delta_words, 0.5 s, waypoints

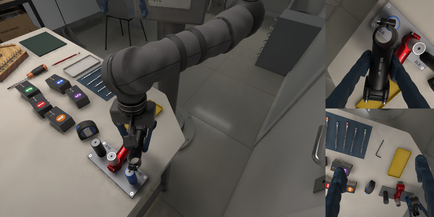R -124 232 605, 0 100 0, 98 0 -18, 124. L -67 454 235, -2 100 -8, -99 -2 11, 27. Camera 586, 1 77 63, 100 -1 0

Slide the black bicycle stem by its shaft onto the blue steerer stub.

R right 0 L left 10 down 11 near 22 tipaway 1 cw 9 tipright 1 close 10
